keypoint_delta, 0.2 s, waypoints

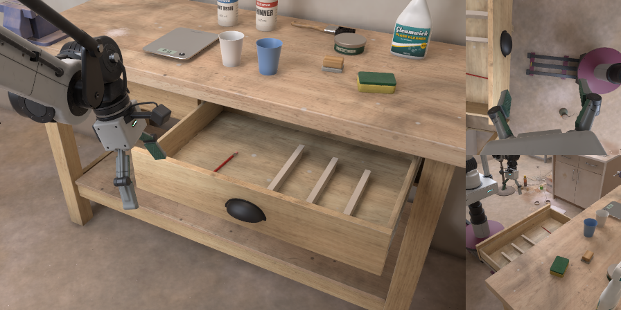R -163 559 703, 26 97 -3, -22 3 -97, 126. Base. Camera 763, 0 58 82, 100 1 0

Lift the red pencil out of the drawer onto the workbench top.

hold
